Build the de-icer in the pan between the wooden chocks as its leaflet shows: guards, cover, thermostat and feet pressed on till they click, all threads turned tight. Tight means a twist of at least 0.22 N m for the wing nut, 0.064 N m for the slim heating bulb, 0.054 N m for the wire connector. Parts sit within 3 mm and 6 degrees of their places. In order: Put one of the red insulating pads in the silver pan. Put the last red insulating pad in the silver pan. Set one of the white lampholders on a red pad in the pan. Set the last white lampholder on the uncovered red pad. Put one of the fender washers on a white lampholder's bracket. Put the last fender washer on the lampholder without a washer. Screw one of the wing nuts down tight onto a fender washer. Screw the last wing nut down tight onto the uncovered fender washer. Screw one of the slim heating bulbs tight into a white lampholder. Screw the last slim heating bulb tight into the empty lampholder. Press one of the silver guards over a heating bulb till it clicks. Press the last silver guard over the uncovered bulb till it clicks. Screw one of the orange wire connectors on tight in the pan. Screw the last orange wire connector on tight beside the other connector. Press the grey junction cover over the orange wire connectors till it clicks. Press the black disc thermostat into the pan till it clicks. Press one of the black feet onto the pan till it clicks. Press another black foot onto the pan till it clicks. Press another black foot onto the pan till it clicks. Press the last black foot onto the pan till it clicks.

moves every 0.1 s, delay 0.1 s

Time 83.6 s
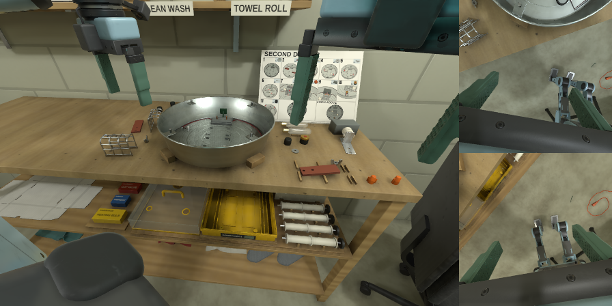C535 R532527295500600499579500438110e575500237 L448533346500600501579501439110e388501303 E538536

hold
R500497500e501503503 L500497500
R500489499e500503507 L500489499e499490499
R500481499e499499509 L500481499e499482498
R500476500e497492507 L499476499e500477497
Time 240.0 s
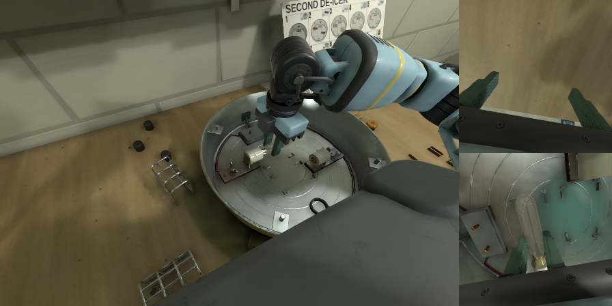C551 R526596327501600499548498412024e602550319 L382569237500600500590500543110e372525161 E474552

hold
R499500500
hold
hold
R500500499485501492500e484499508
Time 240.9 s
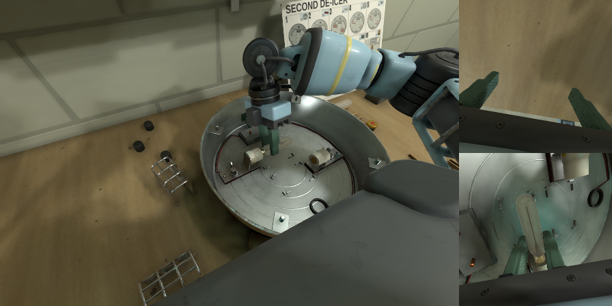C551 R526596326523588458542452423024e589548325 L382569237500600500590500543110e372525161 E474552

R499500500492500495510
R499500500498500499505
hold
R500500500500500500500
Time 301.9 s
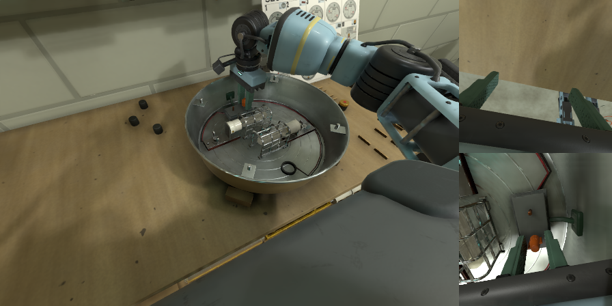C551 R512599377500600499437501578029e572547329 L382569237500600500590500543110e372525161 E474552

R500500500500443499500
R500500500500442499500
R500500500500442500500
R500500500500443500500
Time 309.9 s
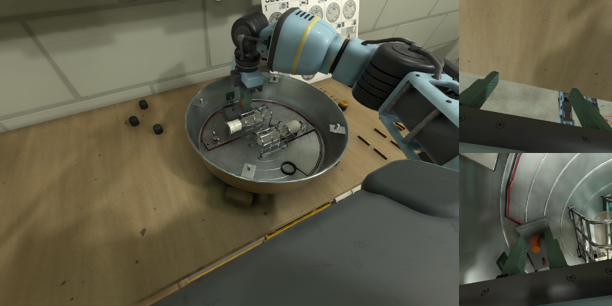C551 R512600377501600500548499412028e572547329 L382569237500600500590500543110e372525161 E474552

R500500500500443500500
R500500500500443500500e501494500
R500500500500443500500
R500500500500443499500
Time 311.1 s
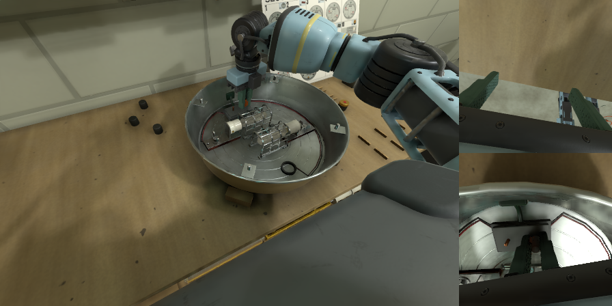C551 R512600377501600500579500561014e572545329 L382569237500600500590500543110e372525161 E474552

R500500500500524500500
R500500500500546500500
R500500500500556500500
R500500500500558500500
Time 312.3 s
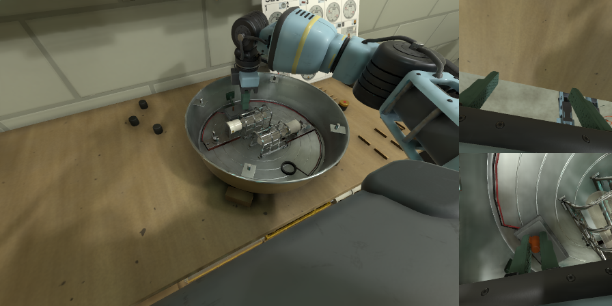C551 R512600377501600499499499400014e572546329 L382569237500600500590500543110e372525161 E474552

R500500501500557500500
R500500501501558500500
R500500501501558500500
R500500501500557500500
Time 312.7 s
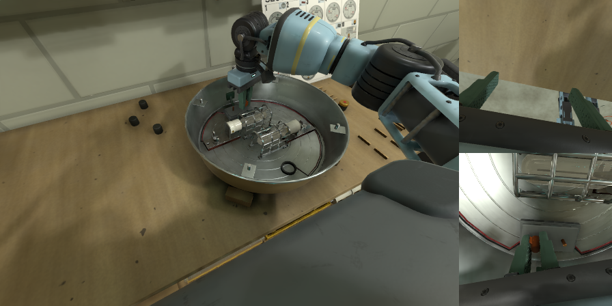C551 R512600377501600499422500437014e572547329 L382569237500600501590500543110e372525161 E474552

R500500501500557500500
R500500501501558500500e501498500
R500500501501557500500
R500500501500557500500
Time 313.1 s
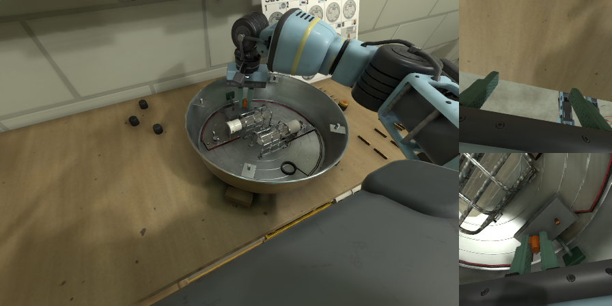C551 R512600377500600500405500530014e572547329 L382569237500600501590500543110e372525161 E474552

R500500501500557500500
R500500501500558500500
R500500501500558500500
R500500501500558500500
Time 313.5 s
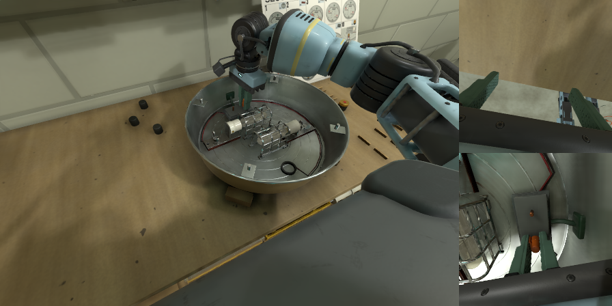C551 R512600377500600500453501588014e572548329 L382569237500600500590500543110e372525161 E474552

R500500501500557500500
R500500501500553500500e500498500
R500500501500533500500
hold
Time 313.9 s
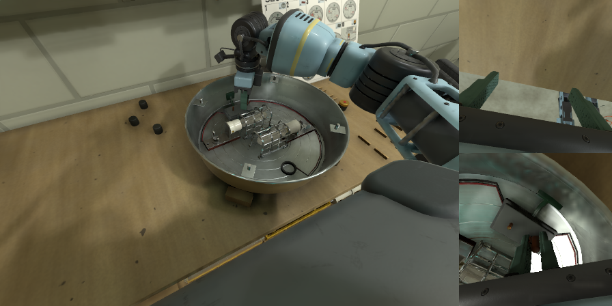C551 R512600377501600500530500595014e572548329 L382569237500600500590500543110e372525161 E474552

hold
R500500500500500500500
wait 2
R500500501500500500514
hold
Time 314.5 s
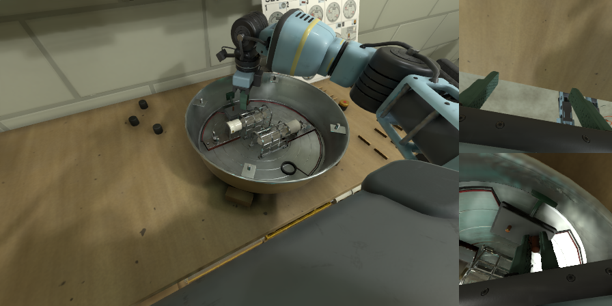C551 R512600377501600499535500594019e572548329 L382569237500600501590500543110e372525161 E474552

R500500500
hold
R501500500500496500500
R500500500500476500500
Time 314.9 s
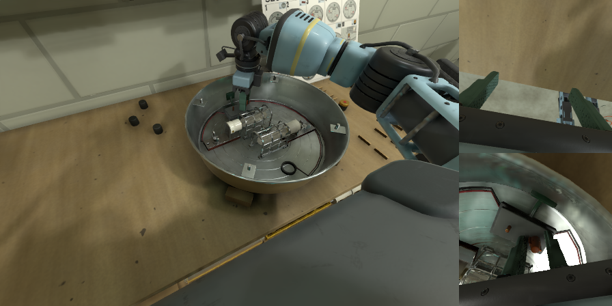C551 R512600377501600499534500594028e572548329 L382569237500600500590500543110e372525161 E474552

R500500500500454500500
R500500500500445500500
R500500500500444500500
R500500500500443500500
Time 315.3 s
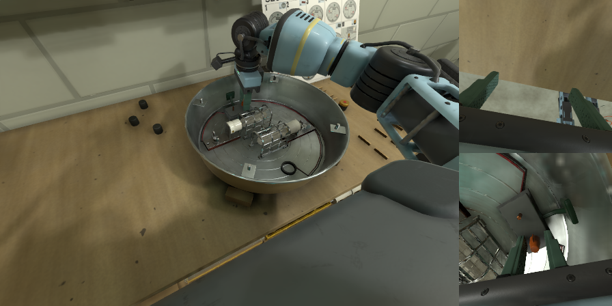C551 R512600377500600499468501595028e572548329 L382569237500600500590500543110e372525161 E474552

R500500500500443500500
R500500500500444500500
R500500500500444500500
R500500500500443500500
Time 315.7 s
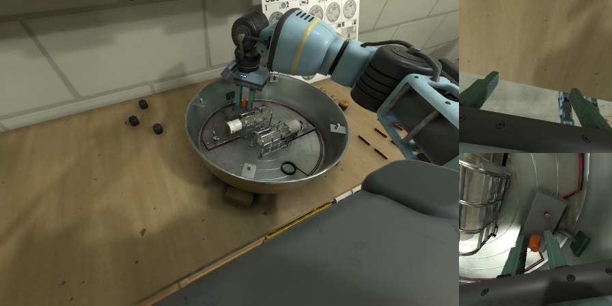C551 R512600377500600499407501536028e572548329 L382569237500600500590500543110e372525161 E474552

R500500500500443500500
R500500500501444500500
R500500500501444500500e500496501
R500500500500443500500
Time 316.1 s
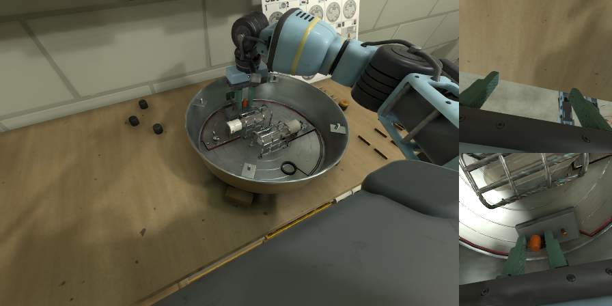C551 R512600377501600500412500452028e572547329 L382569237500600500590500543110e372525161 E474552

R500500500500447500500
R500500500500468500500
R500500500500489500497
R500500500500498500497
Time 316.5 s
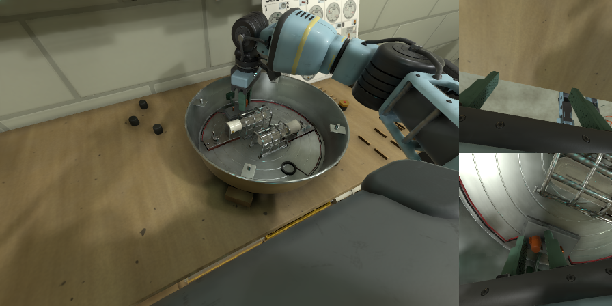C551 R512600377500600500456500410028e572546329 L382569237500600500590500543110e372525161 E474552

R500500500500500500497
R500500500500500500497
R500500500500500500497
R500500500500501500497
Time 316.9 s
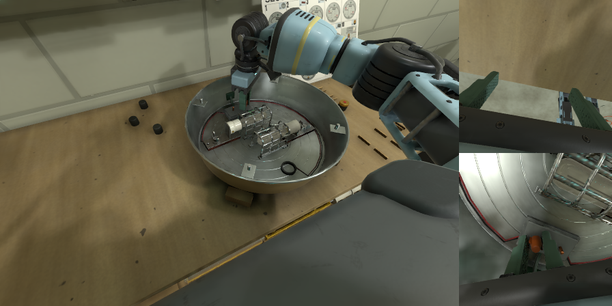C551 R512600377500600500456500410020e572547329 L382569237500600500590500543110e372525161 E474552

R500500500500501500497
R500500500500500500497
R500500500500500500497
R500500500500500500497
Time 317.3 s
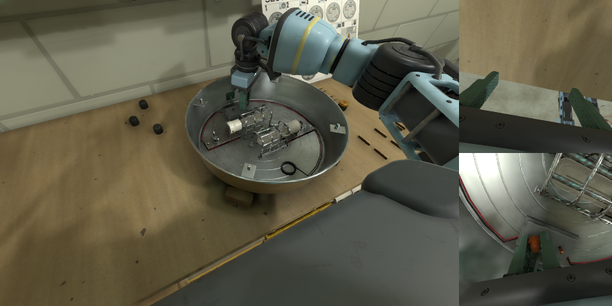C551 R512600377500600500456500410015e572547329 L382569237500600500590500543110e372525161 E474552

R500500500500500500497
hold
R500500500500504500497
R500500500500524500497
R500500500500545500497
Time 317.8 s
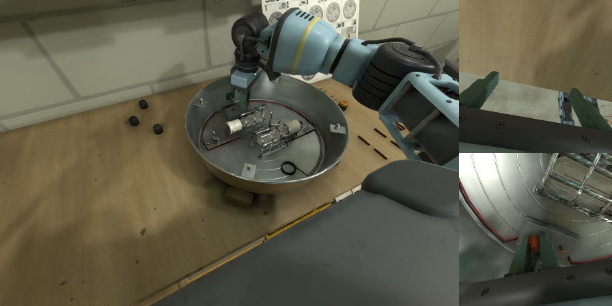C551 R512600377500600500449500414015e572547329 L382569237500600500590500543110e372525161 E474552

R500500500500554500497
R500500500500555500497
R500500500500555500500
R500500500500556500500e500498500
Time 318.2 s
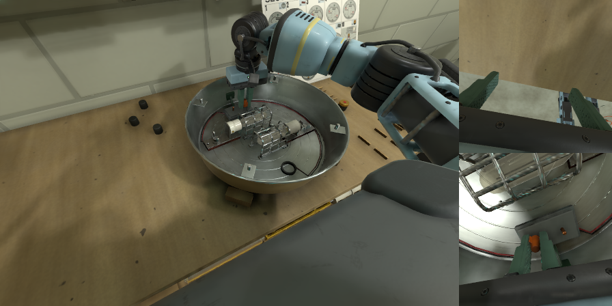C551 R512600377501600500403500477015e572547329 L382569237500600500590500543110e372525161 E474552

R500500500500556500500
R500500500500556500500
R500500500500556500500
R500500500500552500500
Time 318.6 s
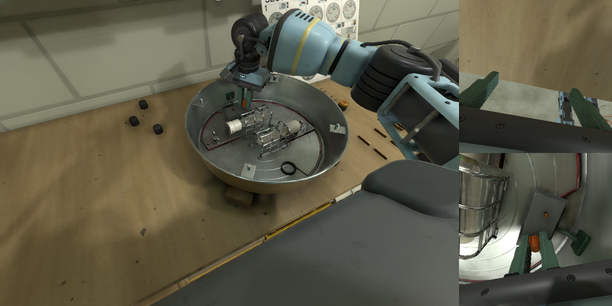C551 R512600377501600499419501559015e572547329 L382569237500600500590500543110e372525161 E474552

R500500500500533500500
R500500501500512500497
hold
hold
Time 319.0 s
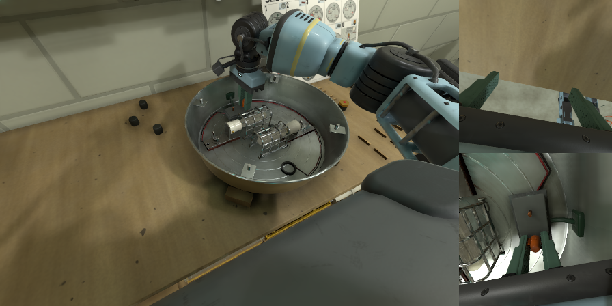C551 R512600377501600499447501585018e572548329 L382569237500600500590500543110e372525161 E474552

hold
hold
R500500500501501500510
hold
R500500500500500500500
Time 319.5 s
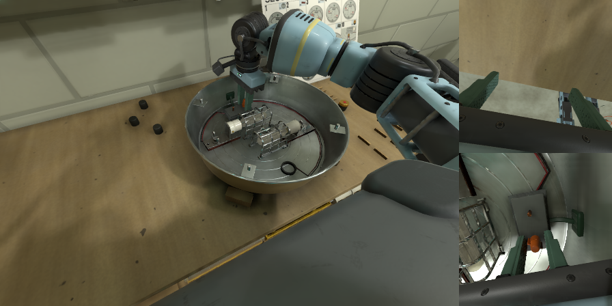C551 R512600377501600500448500586028e572548329 L382569237500600500590500543110e372525161 E474552

hold
R500489500
R501469500
R509460496500494500500
R522466490500484500500
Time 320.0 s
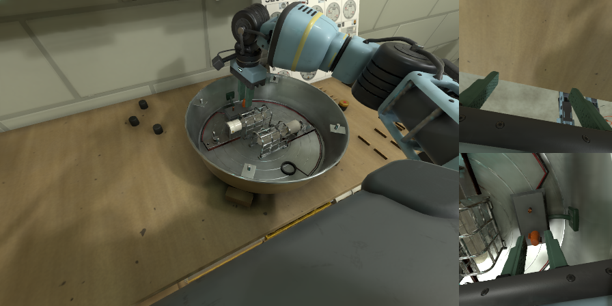C551 R512594377501600500448500585028e572545329 L382569237500600500590500543110e372525161 E474552

R533478486500474500500
R537487485500467500500
R538492484500463499500
R538493483500461499500
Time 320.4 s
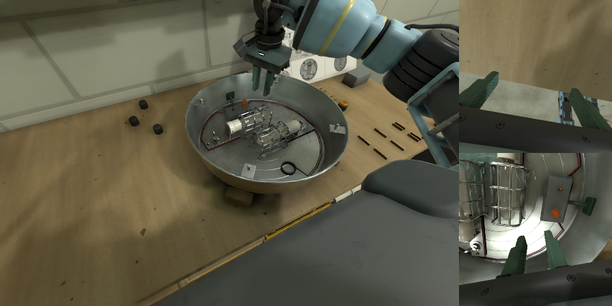C551 R524583372500600500421500561028e586541326 L382569237500600501590500543110e372525161 E474552

R538493483500461500500e539495483
R538493484499462500500
R539492484500461499500
R538493483500461499500
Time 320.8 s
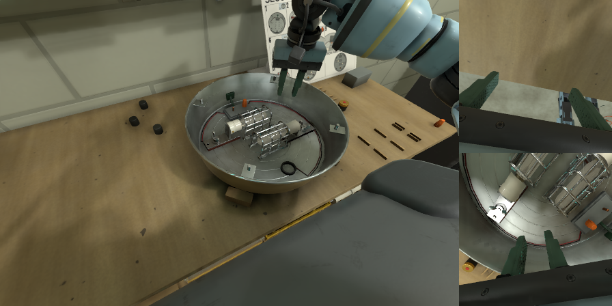C551 R541580364500600501400500506028e603540319 L382569237500600501590500543110e372525161 E474552

R538493483499461499500
R538493484499462499500
R538493484500462500500
R539493483500461500500
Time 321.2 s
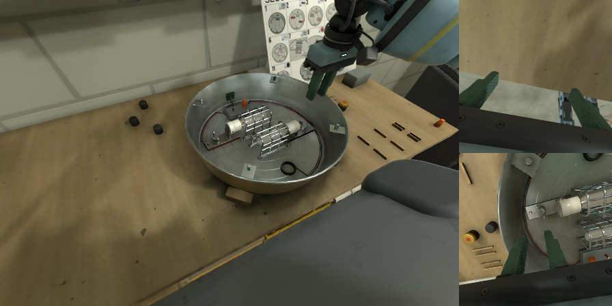C551 R558577357500600500414500449028e616540309 L382570237500600501590500543110e372525161 E474552

R538495483500462499500
R536498485500463499500
R532512487499468499500
R525533490499475499500
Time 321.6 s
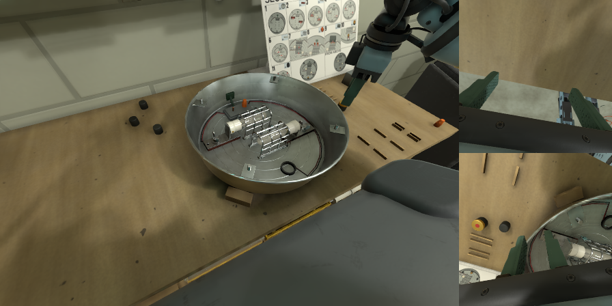C551 R575575349500600501456501410028e628540297 L382569237500600501590500543110e372525161 E474552

R518544493500484500500
R513543494500492500500
R508530496
R503513499
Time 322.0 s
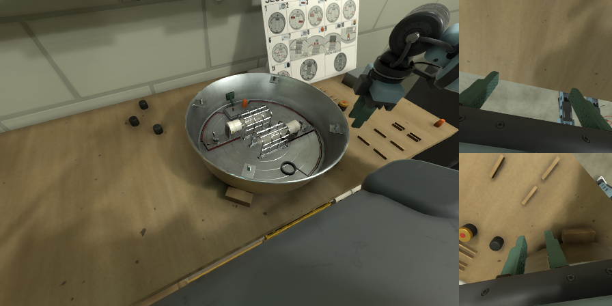C551 R584591345500600500481500402028e634541287 L382569237500600501590500543110e372525161 E474552

hold
hold
hold
B501497500
B502492500
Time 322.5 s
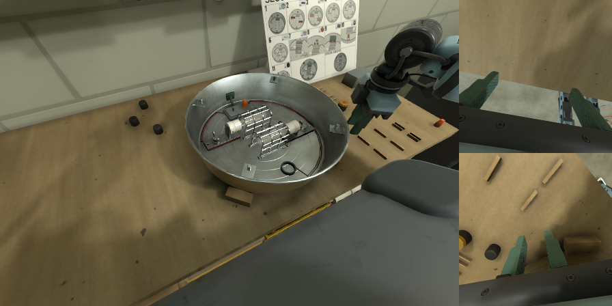C551 R585594345500600500481500402028e635541286 L382570237500600501590500543110e372525161 E474552

B503487500
B503482500
B504477500
B505473500
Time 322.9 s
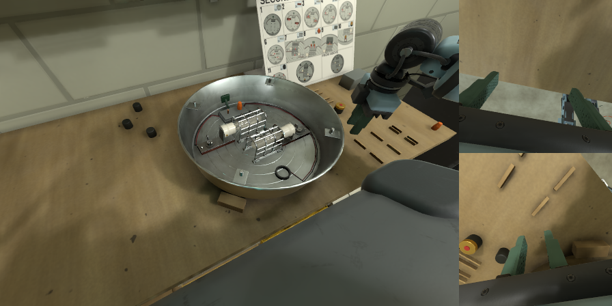C551 R585594345500600500481500402028e634541286 L382570237500600501590500543110e371525160 E474552

B506470499
B506467499
B507465500
B507465500
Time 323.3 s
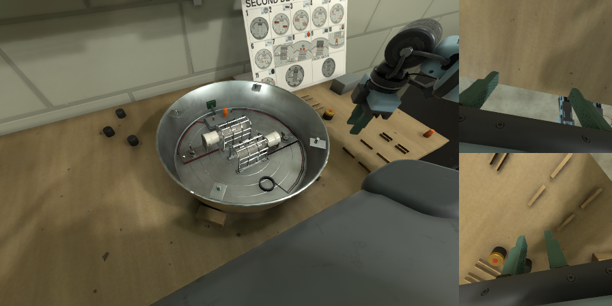C551 R585594345500600500481500402028e633541285 L382570237500600500590500543110e370525160 E474552

B507465500
B506466499
B506467499
B506470500
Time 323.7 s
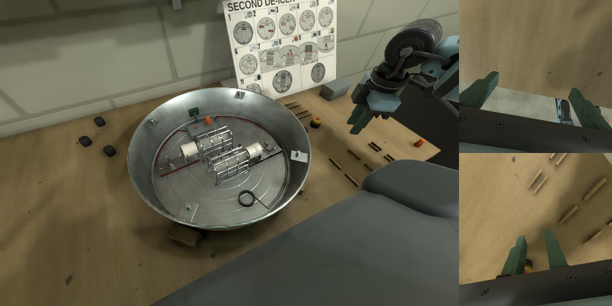C551 R585594345500600500481500402028e633541285 L382569237500600500590500543110e370525160 E474552

B505473500
B504478500
B504482500
B503487500
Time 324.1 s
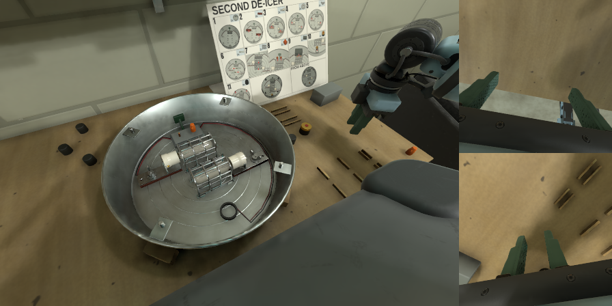C551 R585595345500600500481500402028e634541285 L382569237500600500590500543110e371525160 E474552

B501492500
hold
hold
hold
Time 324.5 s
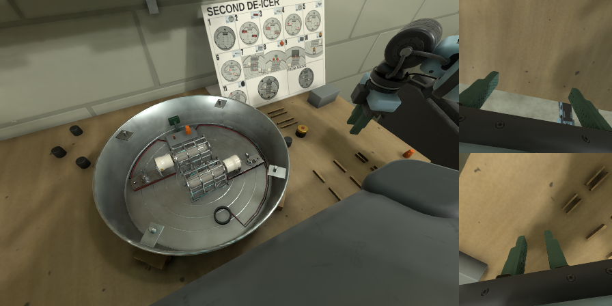C551 R585594345500600500481500402028e635541286 L382569237500600500590500543110e372525161 E474552

R500500500
hold
hold
hold
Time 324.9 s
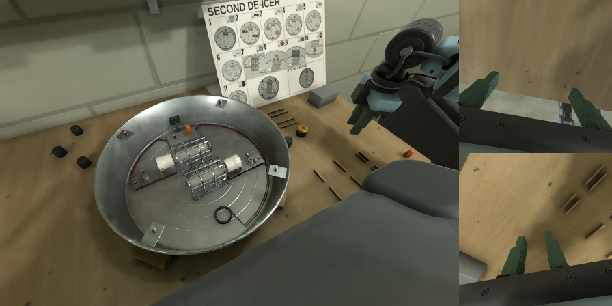C551 R585594345500600500481500402028e635541286 L382569237500600500590500543110e372525161 E474552

R502500499500498500504
R513499494500487500500
R526498488500475500500
R532498485500467500500
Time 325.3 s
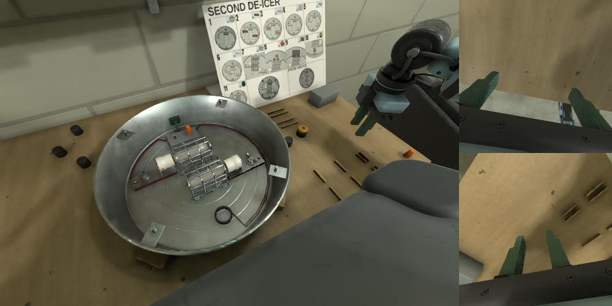C551 R589594343500600500495500400032e636540284 L382570237500600500590500543110e372525161 E474552

R533498484500463499500
R534498484500461499500
R534498485499461499500e509498471
R533498485499461499500
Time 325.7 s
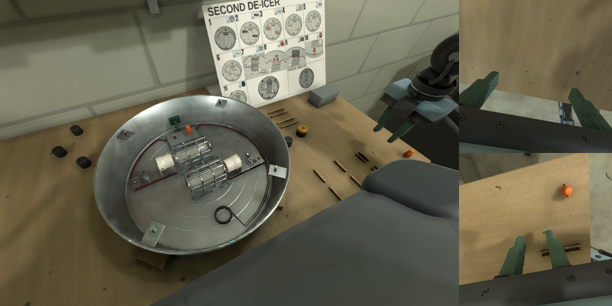C551 R604593336500600500549500413032e641537270 L382570237500600501590500543110e372525161 E474552

R533499485500462500500
R532502485500466500500
R528505487500472499500
R516504492499484499500
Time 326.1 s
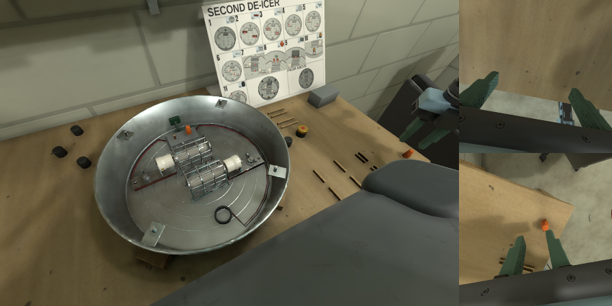C551 R619594329500600500589500455032e644535256 L382570237500600501590500543110e372526161 E474552

R505501498
R500500501500499500500
hold
hold
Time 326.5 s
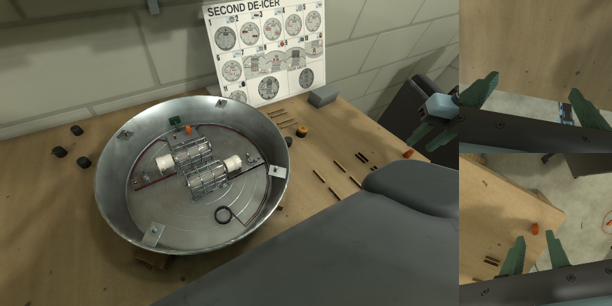C551 R621594328500600500591500459032e644535255 L382570237500600500590500543110e372526161 E474552

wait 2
R500503501500505500500
R501507502500508500500
R501513502500506500500e500504502
R500517501
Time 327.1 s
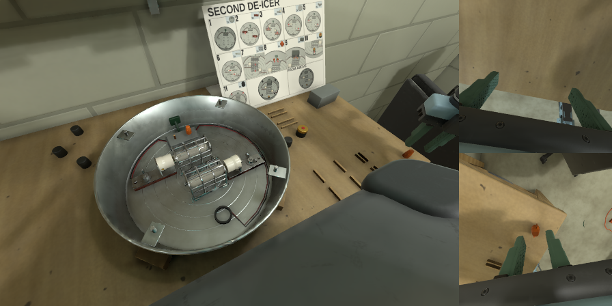C551 R621596329500600500588500453032e644536256 L382570237500600500590500543110e372526161 E474552

R500517500
R500514499
R500510500
R500506500
